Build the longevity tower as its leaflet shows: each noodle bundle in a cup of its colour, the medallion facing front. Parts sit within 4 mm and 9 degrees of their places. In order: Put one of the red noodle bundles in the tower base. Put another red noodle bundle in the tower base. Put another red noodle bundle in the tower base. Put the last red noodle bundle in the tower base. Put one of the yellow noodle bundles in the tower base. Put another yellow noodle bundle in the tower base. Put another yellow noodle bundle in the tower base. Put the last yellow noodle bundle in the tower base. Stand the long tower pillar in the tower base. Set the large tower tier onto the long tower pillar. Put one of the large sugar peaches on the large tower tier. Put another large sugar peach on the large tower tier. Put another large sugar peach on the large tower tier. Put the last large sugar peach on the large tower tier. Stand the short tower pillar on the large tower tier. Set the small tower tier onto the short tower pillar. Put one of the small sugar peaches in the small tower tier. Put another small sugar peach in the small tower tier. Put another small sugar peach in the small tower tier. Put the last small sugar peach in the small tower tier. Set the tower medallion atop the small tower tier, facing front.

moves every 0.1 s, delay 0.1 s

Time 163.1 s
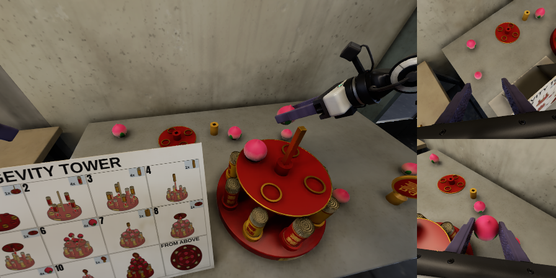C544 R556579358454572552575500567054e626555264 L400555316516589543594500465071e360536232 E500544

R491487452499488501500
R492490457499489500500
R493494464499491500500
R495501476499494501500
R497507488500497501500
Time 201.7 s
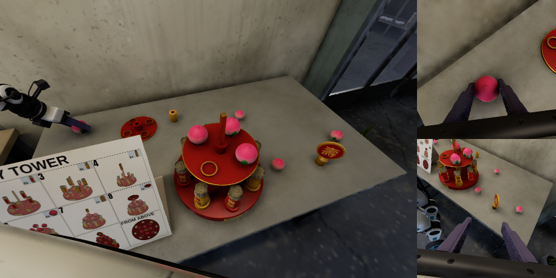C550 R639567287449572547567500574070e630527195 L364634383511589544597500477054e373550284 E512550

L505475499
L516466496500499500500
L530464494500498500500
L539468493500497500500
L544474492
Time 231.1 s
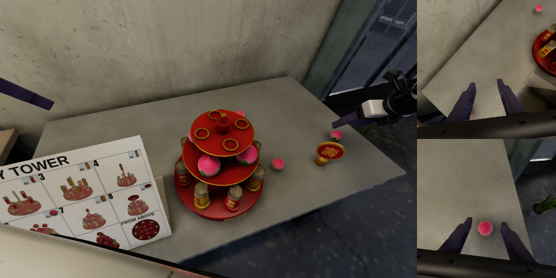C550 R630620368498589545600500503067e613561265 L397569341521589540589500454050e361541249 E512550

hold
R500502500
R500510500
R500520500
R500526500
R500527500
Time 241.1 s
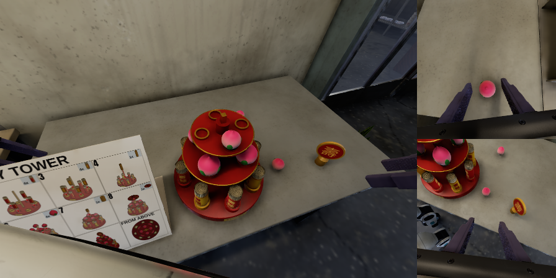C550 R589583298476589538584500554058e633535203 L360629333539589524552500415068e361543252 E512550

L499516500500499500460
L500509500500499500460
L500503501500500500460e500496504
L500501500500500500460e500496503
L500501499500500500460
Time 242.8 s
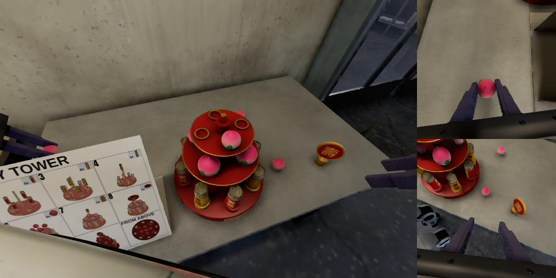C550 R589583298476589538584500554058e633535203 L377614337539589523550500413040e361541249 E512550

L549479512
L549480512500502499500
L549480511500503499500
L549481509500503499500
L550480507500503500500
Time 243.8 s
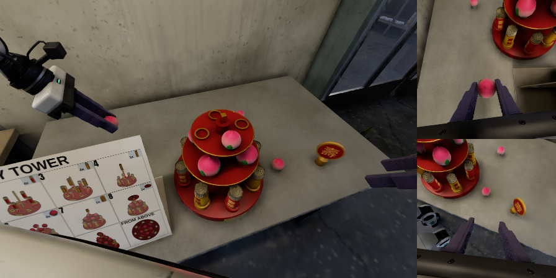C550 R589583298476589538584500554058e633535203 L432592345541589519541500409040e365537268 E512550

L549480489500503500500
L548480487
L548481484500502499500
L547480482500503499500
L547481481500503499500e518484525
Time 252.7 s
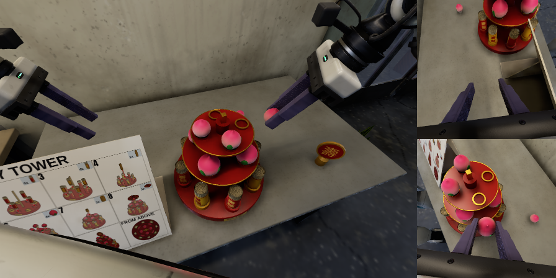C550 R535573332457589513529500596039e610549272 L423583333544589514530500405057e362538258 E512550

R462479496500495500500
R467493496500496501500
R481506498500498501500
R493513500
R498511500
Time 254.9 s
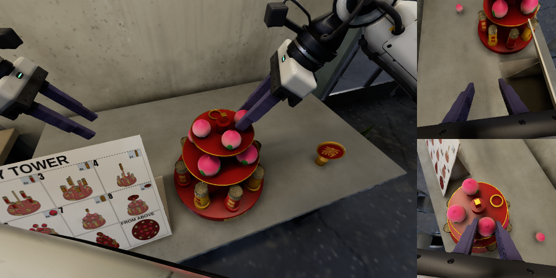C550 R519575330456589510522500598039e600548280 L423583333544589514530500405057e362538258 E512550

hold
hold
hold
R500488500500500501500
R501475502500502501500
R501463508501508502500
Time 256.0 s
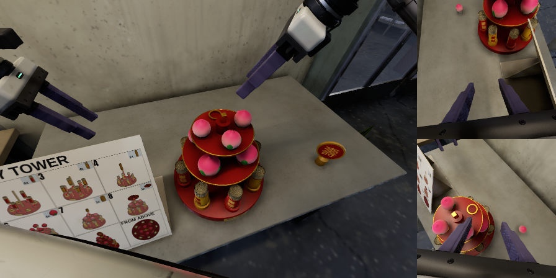C550 R522561346454586524546500589068e598540283 L423583333544589514530500405057e362538258 E512550

R508533542503515504500
R508535541504515504500
R509536541504516503500
R509536540504516503500
R508536539504515503500
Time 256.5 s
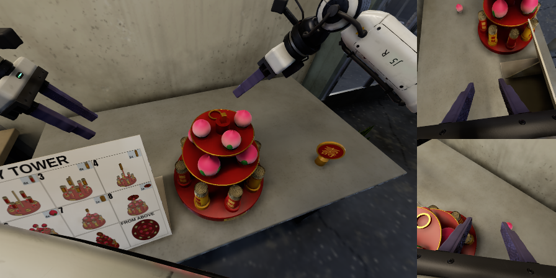C550 R527579369458581540570501572068e595548283 L423583333544589514530500405057e362538258 E512550

R508536539504515503500
R508537539504516503500
R509538538504516502500
R508540535505515502500
R507541532505515502500
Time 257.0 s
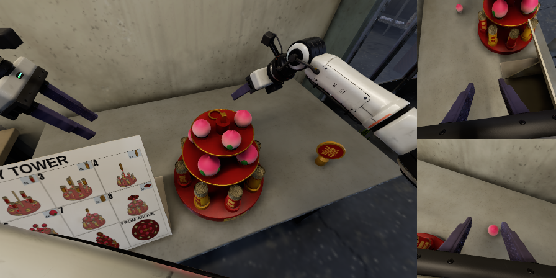C550 R532599390468576556587501549068e588557286 L423583333544589514530500405057e362538258 E512550

R506538525504514501500
R505533517504511500500
R503527509503507500500
R501520504502504500500
R500511501501502500500
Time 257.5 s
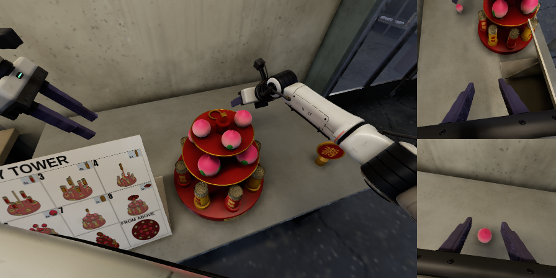C550 R534617400479572566595501530068e578564287 L423583333544589514530500405057e362538258 E512550

R500504500
hold
hold
R501510500
R502520501501501500500
R500526501
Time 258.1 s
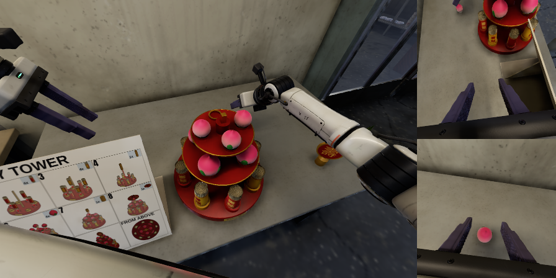C550 R535621401479572566596500529068e577566287 L423583333544589514530500405057e362538258 E512550

R500527500
R500523500
R500516500500500500460
R500508500500500500460
R500504500500500500460
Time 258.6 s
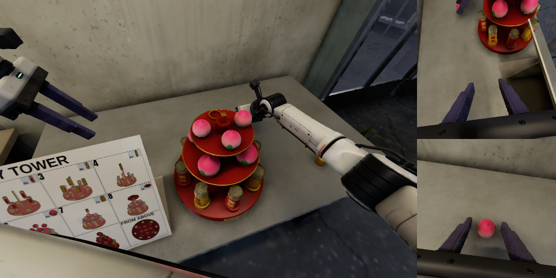C550 R535633401480572567596500529068e572571286 L423583333544589514530500405057e362538258 E512550

R500502500
R500500500500500500460
R500500500500500500490
R500500500500500500490
R500500500500500500490
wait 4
R500488500
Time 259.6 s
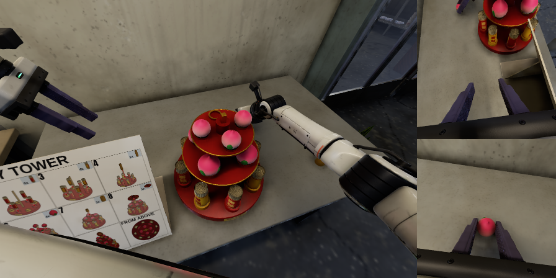C550 R535634401480571567596500529040e572571286 L423583333544589514530500405057e362538258 E512550

R500473500
R500460499
R499452498
R498449496
R495449492
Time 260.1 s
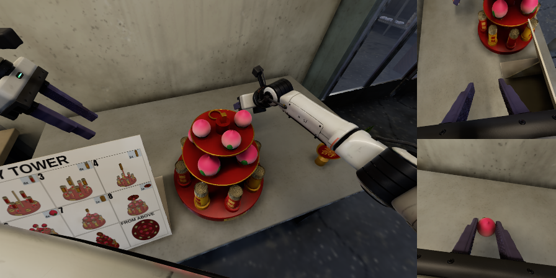C550 R535618400480571567596500529040e578566286 L423583333544589514530500405057e362538258 E512550

R492451487
R490453482499499500500
R488457476
R484461470
R482466466
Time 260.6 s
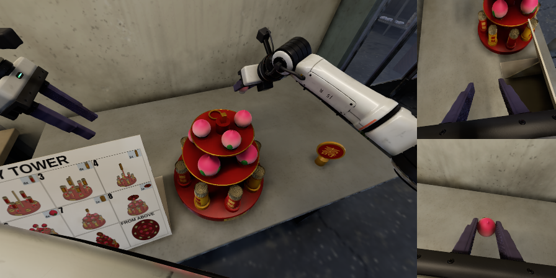C550 R530591392480571567596500529040e586556286 L423583333544589514530500405057e362538258 E512550

R480471463
R479477459
R478481457
R477483456
R476485456
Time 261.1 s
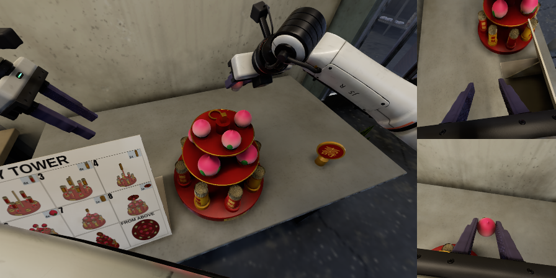C550 R519575371480571567596500529040e591552285 L423583333544589514530500405057e362538258 E512550

R476486456
R476486457499499500500
R479489461
R482494467
R488502478
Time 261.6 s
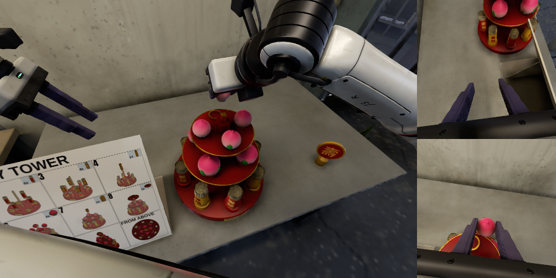C550 R507567347479571567595500530040e588549287 L423583333544589514530500405057e362538258 E512550

R493508488
R497507495
hold
hold
hold
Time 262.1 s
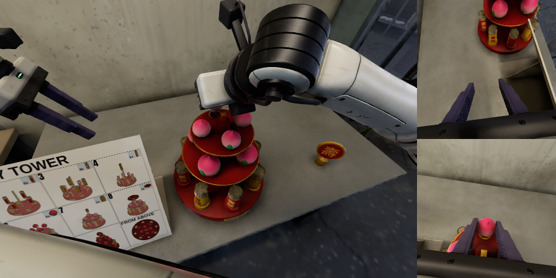C550 R503569340479572566595500530040e586550288 L423583333544589514530500405057e362538258 E512550

R501506501
R501511501
R500511500
R500509500
R500508500
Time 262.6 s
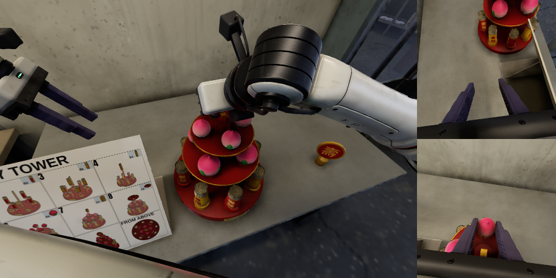C550 R503573341479572566595500530040e587552287 L423583333544589514530500405057e362538258 E512550

R500506500
hold
R500502500500500499500
hold
hold
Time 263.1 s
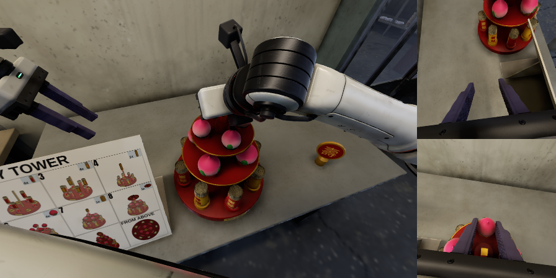C550 R503575341479571567595500530040e587553287 L423583334544589514530500405057e362538258 E512550

R500501500500500500517
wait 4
R500500500
hold
hold
R500487500
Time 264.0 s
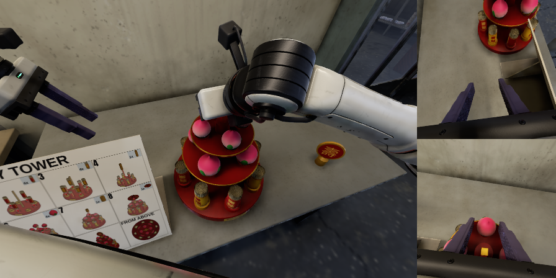C550 R503575341479571567595500530057e587553287 L423583333544589514530500405057e362538258 E512550

R502473500499498500500
R507462500498494499500
R516458500497492499479
R531469500496491499500
R543486500496490498500
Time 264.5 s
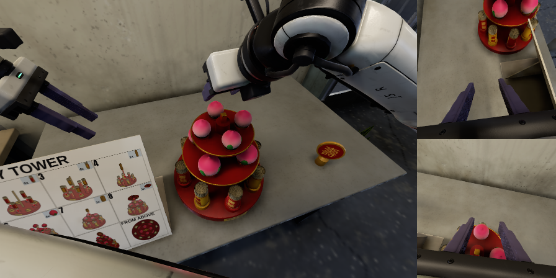C550 R507560341475573563593500537057e590545287 L423583333544589514530500405057e362538258 E512550

R549503501496490498500
R549514501497490499500
R548521500497490498500
R547524500497490498500
R546525501497490498500
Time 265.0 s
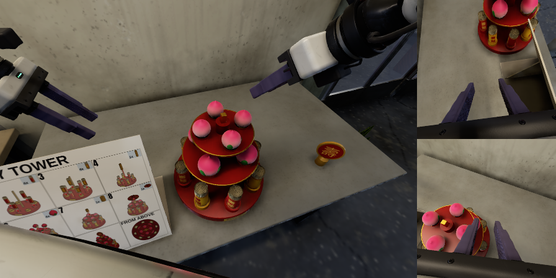C550 R533562340466578552584500554036e610549272 L423583333544589514530500405057e362538258 E512550

R547525501497490497500
R547526500497490497500
R546526500497490497500
R546526500497490497500
R547525501497491497500
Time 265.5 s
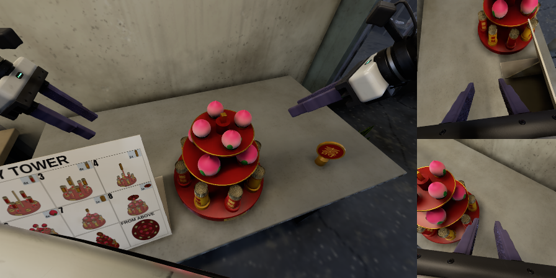C550 R559576340461583540572500570036e621554257 L423583333544589514530500405057e362538258 E512550

R547525501497491496500
R547526500498490496500
R547527500498490496500
R546526500498490496500
R539525500498491497500
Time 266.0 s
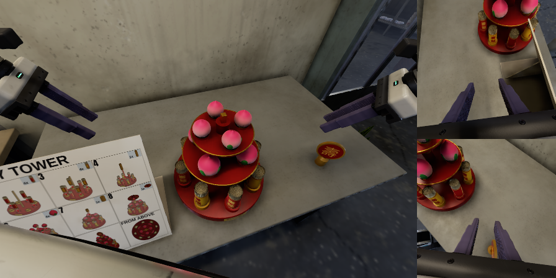C550 R585591340459587528557501582036e624556251 L423583333544589514530500405057e362538258 E512550

R531523500499493497500
R520520501500496497500
R510517500500498498500
R504510500
R501502500500500499500
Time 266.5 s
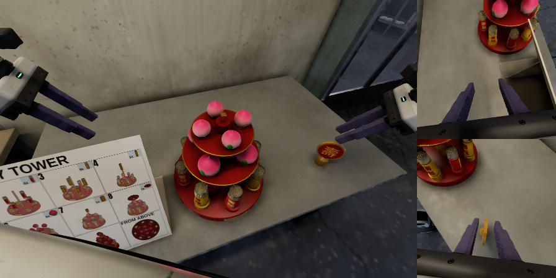C550 R600603340459589521547500588036e623557252 L423583333544589514530500405057e362538258 E512550

hold
hold
R500510501
R500520501
R499526501
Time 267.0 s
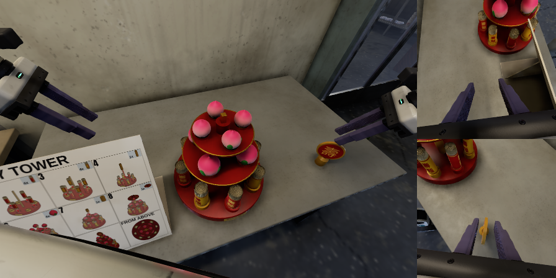C550 R600605340460589521547500588036e623558252 L423583333544589514530500405057e362538258 E512550

R500527501
R500528500
R500527500
R500522500
R500515500500500500464
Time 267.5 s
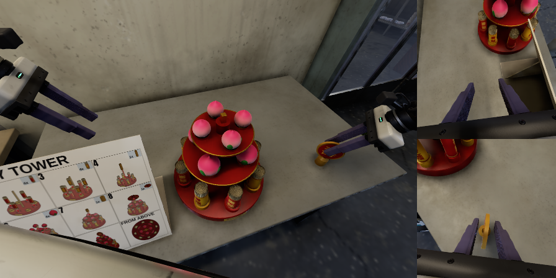C550 R600620340460589521547500588036e621563251 L423583333544589514530500405057e362538258 E512550

R500509500
R500504500
hold
hold
hold
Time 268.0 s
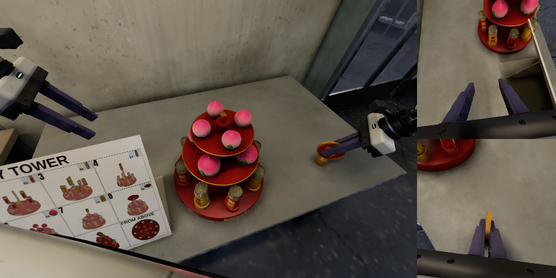C550 R600624340460589521547500588007e621565251 L423583333544589514530500405057e362538258 E512550

hold
R500487500500499500500
R498473499500498500500
R494459498500495500500
R490452497500492500500
R484450497500491500500
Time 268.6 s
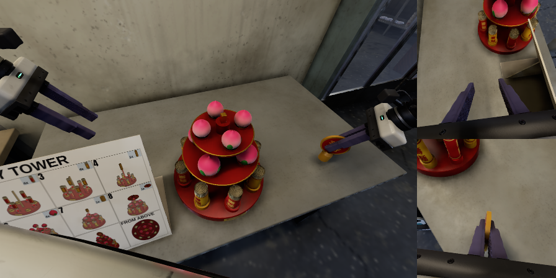C550 R599614340459589520543500590007e622561252 L423583333544589514530500405057e362538258 E512550

R476452496499490500500
R470456494499490500500
R465460494500490500500
R462463493500491501500
R459466493499491501500
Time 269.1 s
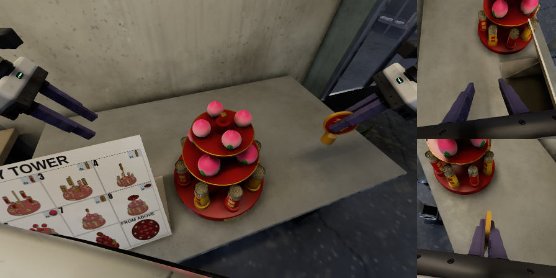C550 R585588337457589512526500596007e620553259 L423583333544589514530500405057e362538258 E512550

R457469493500491500500
R456471493500491500500e489485517
R455472492500490501500e489482516
R455472492500490501500e488478516
R455472492500491500500e484480518
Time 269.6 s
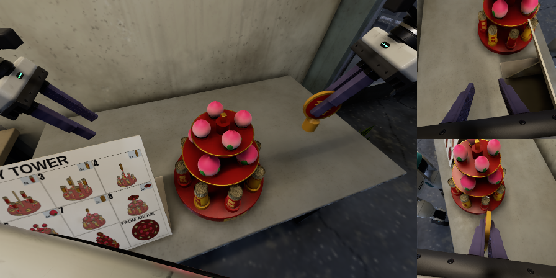C550 R561571334455589504509500600007e614545268 L423584334544589514530500405057e362538258 E512550

R454472493500491500500e481477519 Le500499499
R454472493500491501500e480475517
R455472492500491501500e477478517
R455473492500491501500e473480518
R455474492500491500500e471475516
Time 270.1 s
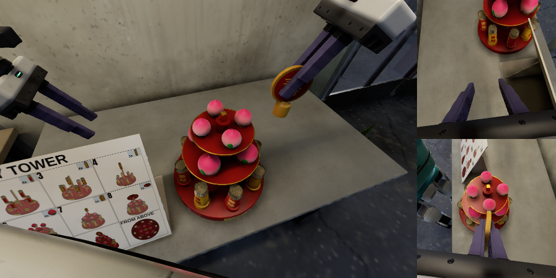C550 R535554329455589496491500600007e603531279 L423583333544589514530500405057e362538258 E512550

R454476492500491500500e468475515
R453479493500491501500e466480514
R458490493500492501500
R466501494500494500500
R480510497500496500500
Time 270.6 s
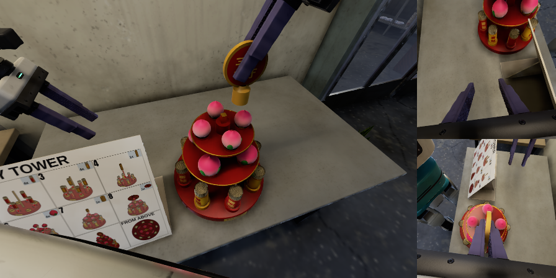C550 R510544325457589488474501596007e586521287 L423584333544589514530500405057e362538258 E512550

R492514499500498501500
R499510500500499501500
R501503500
hold
hold
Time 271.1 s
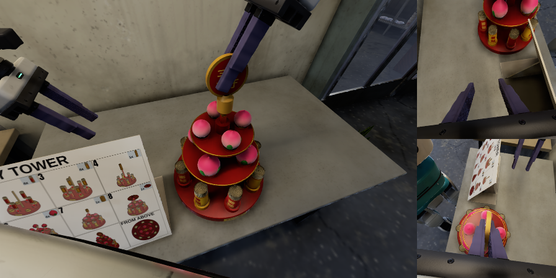C550 R505548324457589486470500595007e583523289 L423584333544589514530500405057e362538258 E512550

R500505501
R500509502
R500511501
R500511500
R500512500
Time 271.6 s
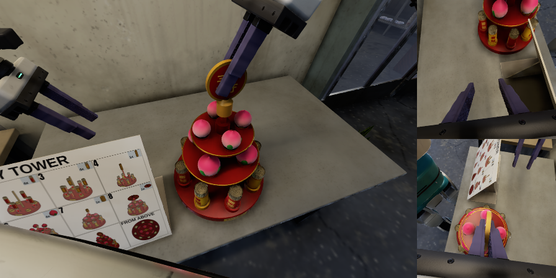C550 R505552325457589486470501595007e583525289 L423584333544589514530500405057e362538258 E512550

R500514500
R500512500
R500508500
hold
hold
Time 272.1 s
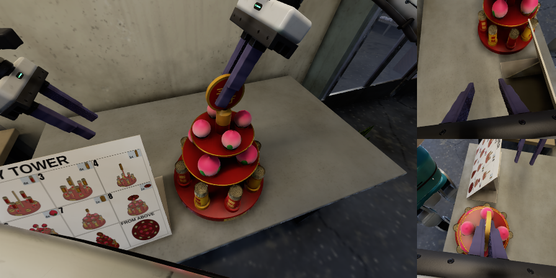C550 R504558325457589486470500595007e585528289 L423584333544589514530500405057e362538258 E512550

R500501500500500500517
hold
hold
hold
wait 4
R500487500500501500500
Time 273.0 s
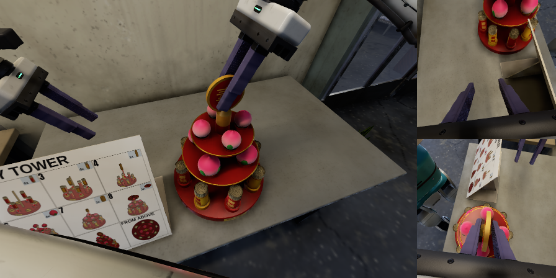C550 R505558325457589486470500595024e585529289 L423584333544589514530500405057e362538258 E512550

R501472500500503500500
R503459501500507500500
R507452502500511500500
R516452503500513500500
R526458504500513500500
